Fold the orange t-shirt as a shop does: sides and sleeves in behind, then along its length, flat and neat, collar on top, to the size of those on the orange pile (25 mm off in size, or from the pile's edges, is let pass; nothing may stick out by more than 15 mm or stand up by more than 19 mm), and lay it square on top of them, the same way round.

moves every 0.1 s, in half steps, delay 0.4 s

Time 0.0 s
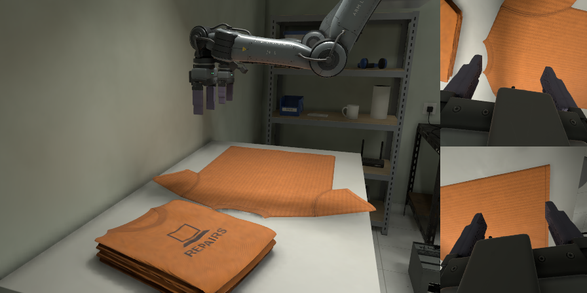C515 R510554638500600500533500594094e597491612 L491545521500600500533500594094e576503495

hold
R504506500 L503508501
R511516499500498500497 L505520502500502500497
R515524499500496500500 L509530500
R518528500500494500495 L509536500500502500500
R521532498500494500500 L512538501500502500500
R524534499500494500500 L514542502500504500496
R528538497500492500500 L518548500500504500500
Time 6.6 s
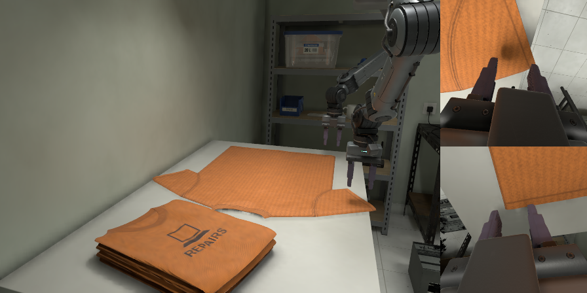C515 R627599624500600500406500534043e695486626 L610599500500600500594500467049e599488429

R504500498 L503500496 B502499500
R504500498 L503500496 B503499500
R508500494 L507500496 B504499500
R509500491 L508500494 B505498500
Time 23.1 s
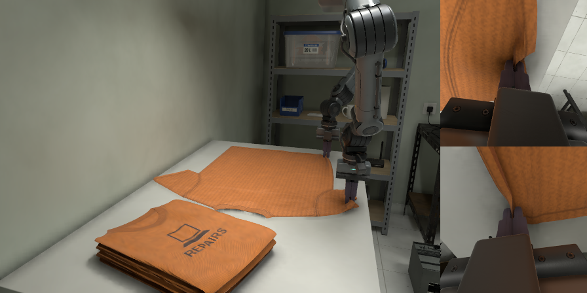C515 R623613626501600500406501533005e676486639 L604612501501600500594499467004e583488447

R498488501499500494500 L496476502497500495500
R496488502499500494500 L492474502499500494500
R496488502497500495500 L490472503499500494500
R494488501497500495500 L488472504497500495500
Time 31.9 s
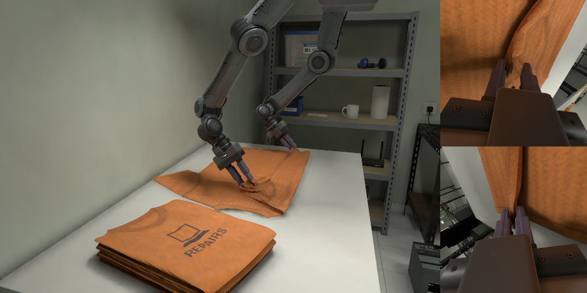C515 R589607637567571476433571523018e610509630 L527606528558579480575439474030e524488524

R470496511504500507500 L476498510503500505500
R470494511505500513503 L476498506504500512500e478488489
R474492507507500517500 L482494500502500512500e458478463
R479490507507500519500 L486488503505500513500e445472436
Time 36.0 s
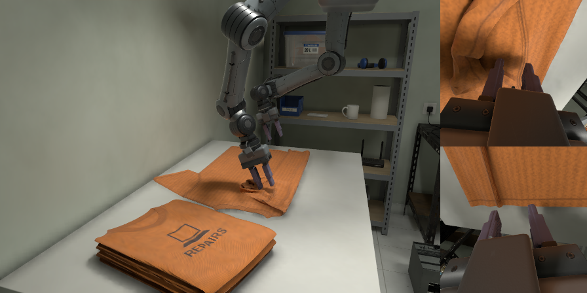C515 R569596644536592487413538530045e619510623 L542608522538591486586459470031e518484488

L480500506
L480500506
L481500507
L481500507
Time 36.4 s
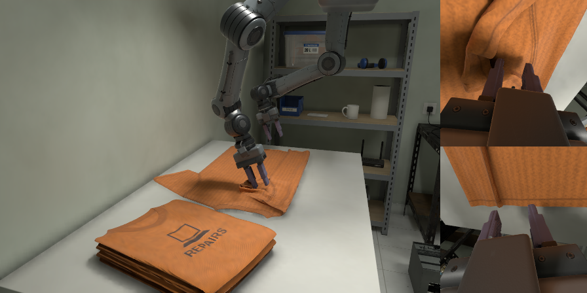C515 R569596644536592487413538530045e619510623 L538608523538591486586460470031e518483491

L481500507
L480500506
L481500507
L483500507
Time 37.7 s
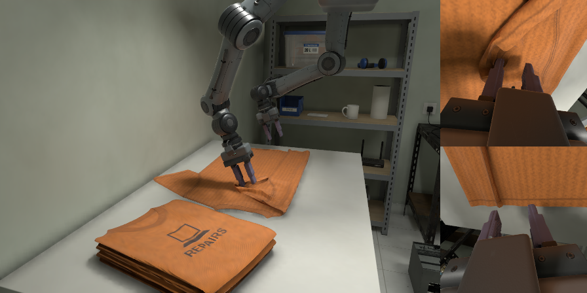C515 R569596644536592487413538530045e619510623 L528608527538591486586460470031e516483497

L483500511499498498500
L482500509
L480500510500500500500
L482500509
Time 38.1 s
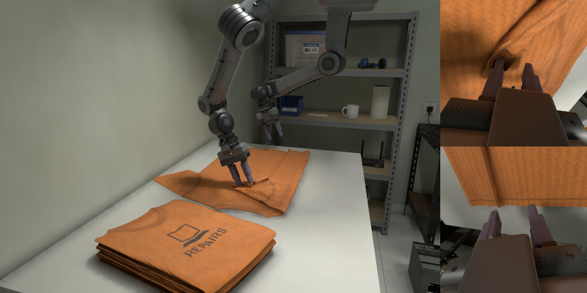C515 R569596644536592487413538531045e619510623 L525608529538592486586460470031e516483500

L482500509
L483500511
L482500509
L482500509
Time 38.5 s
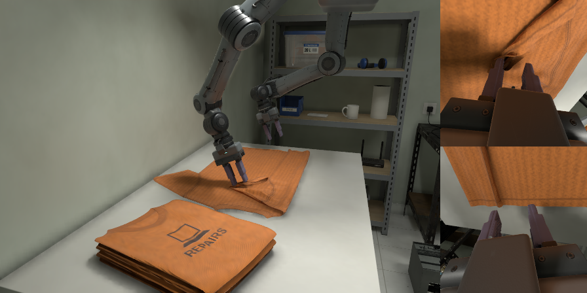C515 R569596644536592487413538531045e619510623 L521608531539591487586459470031e516484505

L482500509
L482502509
L482502509
L482500509
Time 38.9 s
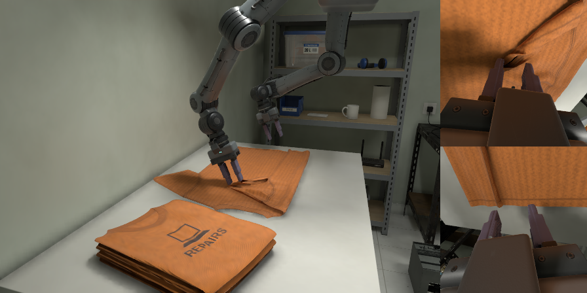C515 R569596644536592487413538530045e619510623 L517608533539591486586459470031e517484509

L482498509501500502500
L479494511504504507500
L473488509507508514500
L469476509510510520500
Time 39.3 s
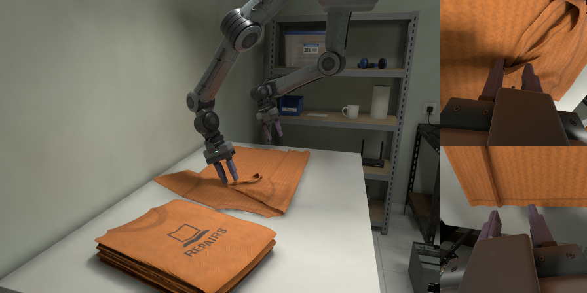C515 R569596644536592487413538530045e619510623 L513608535539591487586459470031e518484515

L470466511511510521500
L473464514507508514500
L482468509
L491482505
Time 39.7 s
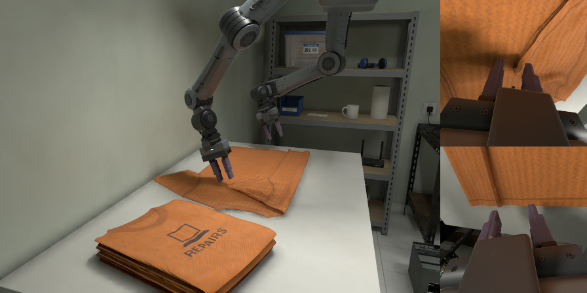C515 R569596645536592487413538531045e619510623 L508607537533594488587465466031e516482513

hold
hold
L501500502
R498500501501500502500
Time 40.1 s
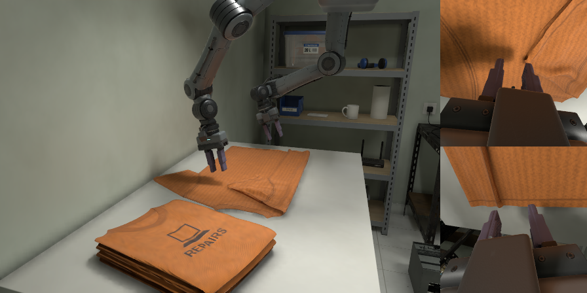C515 R569596644536592487413538530045e619510623 L503599540523597491588476460031e510476503

R490498503 L493496504500502504500
R481496507502500504500 L488490508499504507500
R470494511502500508500 L481486512498508510500
R464492514502500508500 L478484514499510512503e488482506
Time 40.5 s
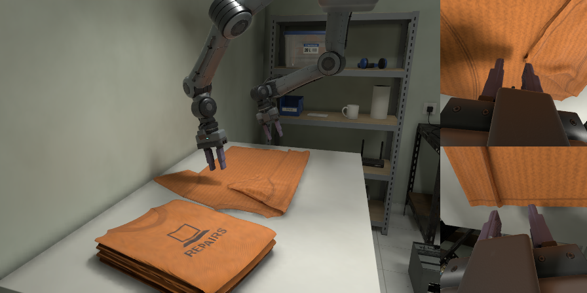C515 R569596644536592487413538531045e619510623 L502599540523597491588475460031e510476503

R458490515505500509500 L473482516499510516500
R454490515505498509500 L465478520498512517500
R449490520504500512500 L465478523496514518500
R446488521504500512500 L459478526497516520500
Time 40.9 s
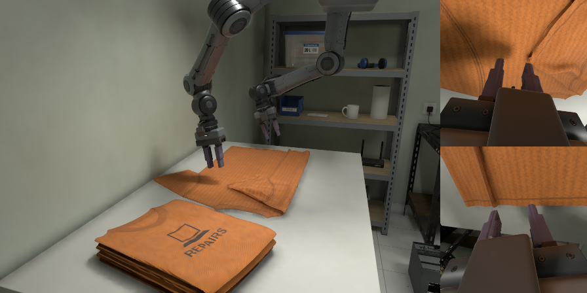C515 R565595646533594488412535531045e618510624 L500597541518598490588480457031e509474503

R443486520505500513500 L455480526498516522500
R440488520505500513500 L451482528498516522504
R439488522505500513500 L452484529496516522500
R440486524505500513500 L448486529496516522500
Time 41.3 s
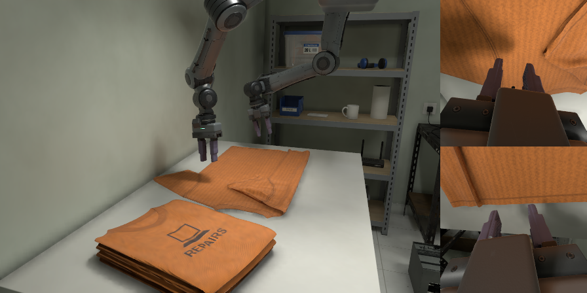C515 R555593649526596491409528531045e614510628 L493592545504599487586490449034e506470505

R443486520505500513500 L449488528492518515500
R445488520505500513500 L450490526486518512500
R448490518504500512500 L449492528485516510500
R451490519504500512500 L451494528487516509500
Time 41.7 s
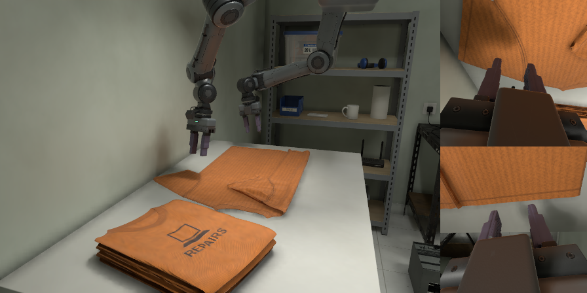C515 R542590654517598495407518532045e609509634 L482588551487598486579502439038e505468510

R456490516503500510500 L455494521488514506500
R463492512502500508500 L461496520489512506500
R470492511502500508500 L468498517492510506500
R480494508503500505500 L477498512494508505500
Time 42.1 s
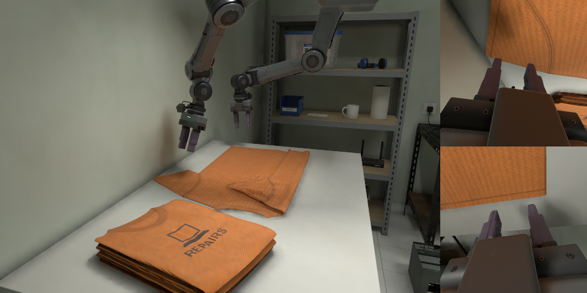C515 R529587658508600498406508533045e604507639 L471586558475595480570504429038e507468522

R488498504 L488498506
hold
L497500499500500500500
hold
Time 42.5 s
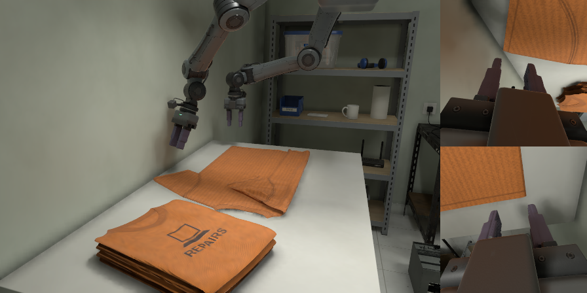C515 R521585661501600500405501533045e600505642 L462585562468592475563501422038e512469534

R500500500
L501502502
R500510500e499508503 L501510502e500506504
R500526500e501524502 L502524499e499520503
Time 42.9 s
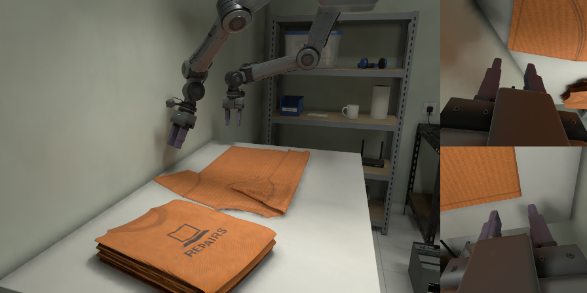C515 R519585662500600500405500533045e600505643 L460585563467591474562500421038e514470536

R502540499e501536502 L500540500e504538503
R501550497e499540503 L499550498e511550508
R500548500e499540503 L500550500e510550506
R499542503e499540503 L500544500e504544503
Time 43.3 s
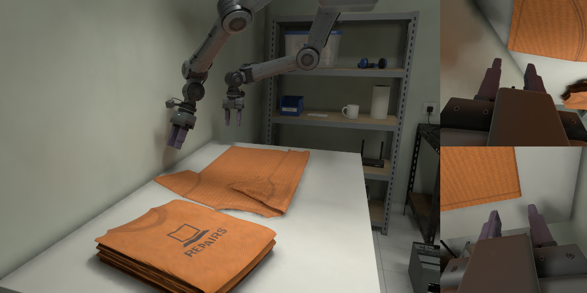C515 R519586662500600500405500533045e600506644 L460586563467591475562500421038e514471537

R500540500e500542500 L500540500e497538499
R500534500e503544496 L501532502e489532492
R500520500e503536494 L500520500e485520488
hold
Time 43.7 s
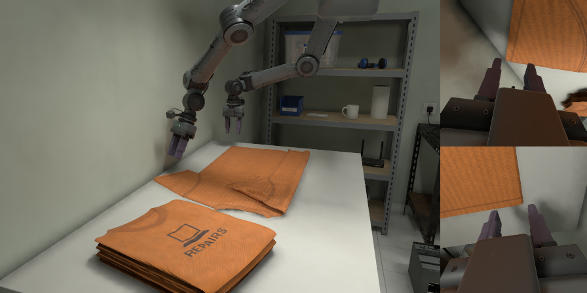C515 R520596662500600500405500533045e599514644 L460596563467591475562500421038e516481538

hold
hold
hold
hold
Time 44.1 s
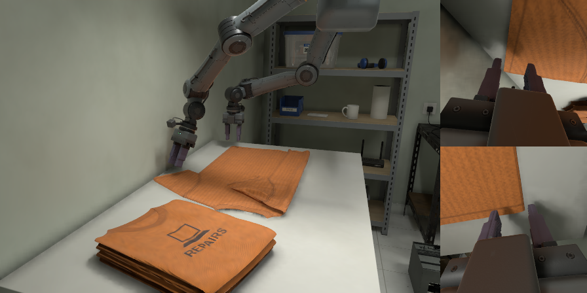C515 R520603662500600500405500533045e600523643 L461603563467591475562500421038e514488537

R500506500 L499504498
R502514499 L499510498
R502520499 L499518498
R502524499 L497522499
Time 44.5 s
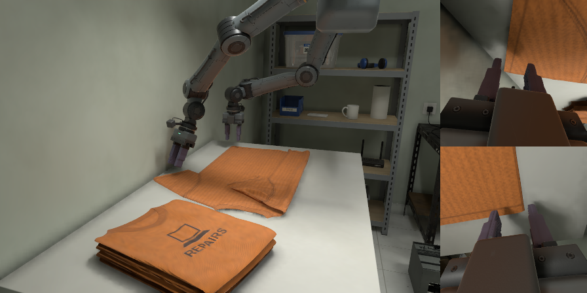C515 R519603662500600500405500533045e600523643 L460603563467591475562500421038e514488537

R502526499 L497522499
R503526501 L498520501500502500500
R502522499498500501500 L498516505501502502500e537524519
R502516499 L499514498500500500500e518514504
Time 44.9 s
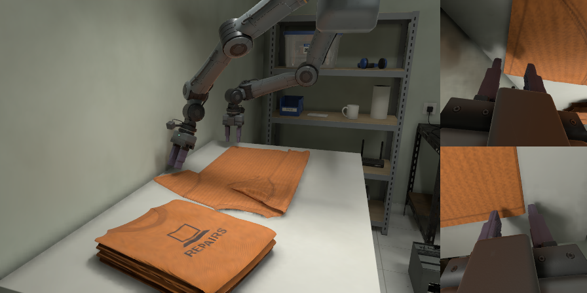C515 R520606662500600500405500533045e599523644 L460605563467591475562500421038e516490539

L500508487497498499500
R499502498 L500504491
hold
hold
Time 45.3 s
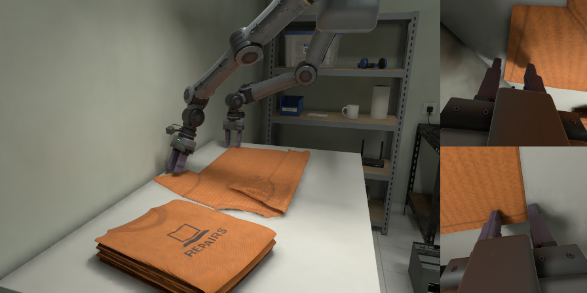C515 R520611662500600500406500533045e598522646 L460609564466591476561501420038e525496544

hold
R500502500 L500502500
R500506500 L501506502
R500508500 L501508502
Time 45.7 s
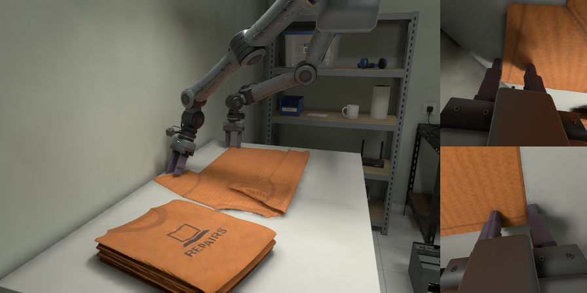C515 R520612661500600500406500533045e598522646 L460611562467591474561500421038e525497544

R500506500 L500506500
R500506500 L497504499
R502508499 L500506500
R502506499500500500497 L500508500
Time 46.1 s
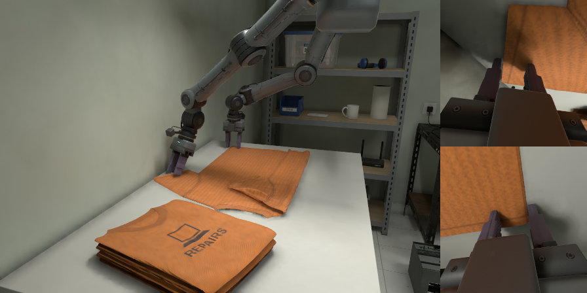C515 R520613661500600500406500533045e598522646 L460611562467591474561500421038e526497544

R502506499500500500509 L502508499
R502506499500500500490
R502504499501500502509 L502506499
hold
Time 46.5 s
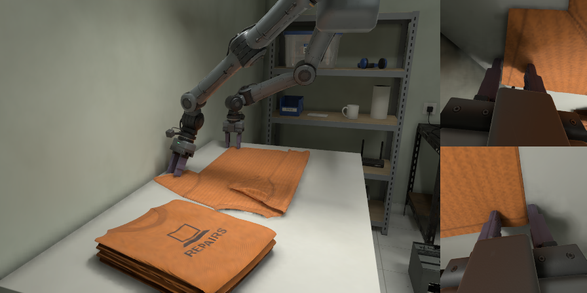C515 R520613662500600500406500533045e597521646 L460612562467591474561500421038e526497543

hold
hold
hold
hold
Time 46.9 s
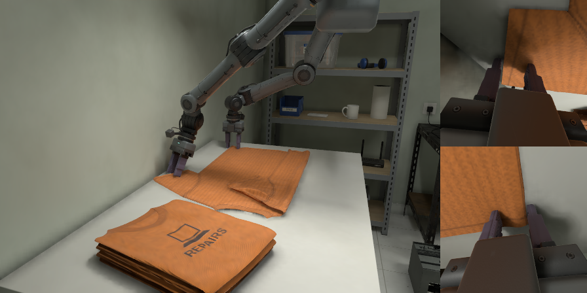C515 R520613662501600500406501533042e597521646 L459612562467591474561499421038e525497543

hold
R505506497500500500494 L504506498501500502495
R507506496 L504504495
R511506494500500500490 L506504495502500499490
R512506494 L508506494
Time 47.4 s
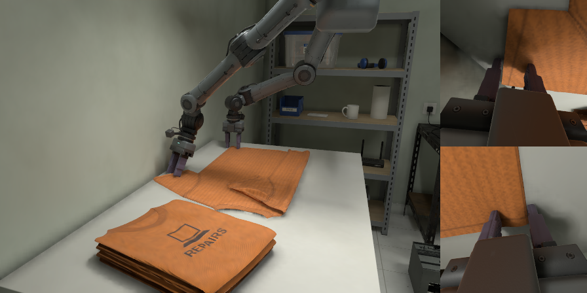C515 R520613662500600500406500533044e597521646 L459612562467591474561499421038e525497543

R512506496498500501490 L505506493500500500490
R508506498498500501492 L506506495
R510506497500500500490 L506506495501500502493
R509506495500500500496 L507506492
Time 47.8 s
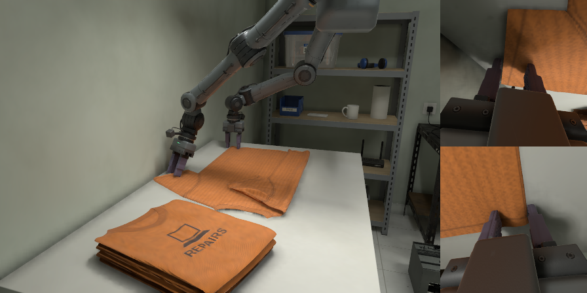C515 R520613662500600500406500533044e598522646 L460612562467591474561499421034e526497544

R511506494500500500492 L508506494502500499496
R511506494 L509506491
R511506494500500500495 L509506491500500500496
R512508496 L509506491
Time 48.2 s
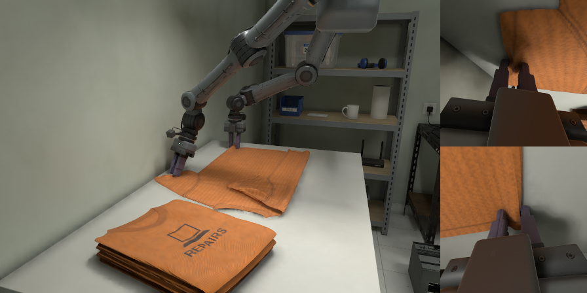C515 R522613661500600500406500533023e599522646 L460612561467591474561499421017e526497544

R512508496500500500497 L509506491500500500497
R513506495 L509506491
R512506496 L507508492
R510508497
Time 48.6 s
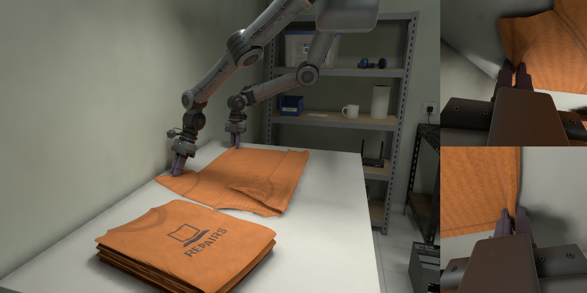C515 R523613660500600500406500533011e601523645 L461612560467591474561500421010e522497539

L508506494
hold
L506508495
R508506498
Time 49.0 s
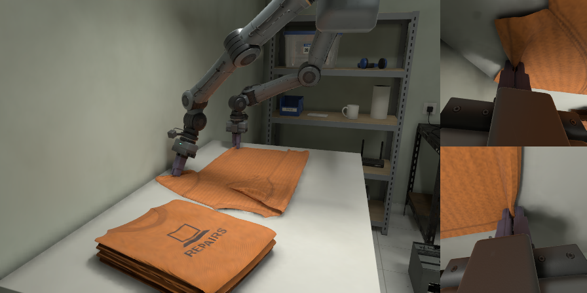C515 R524613660500600500406500533007e602523645 L461612559466591474561500421005e520496536

hold
R508508498
L506506495
hold
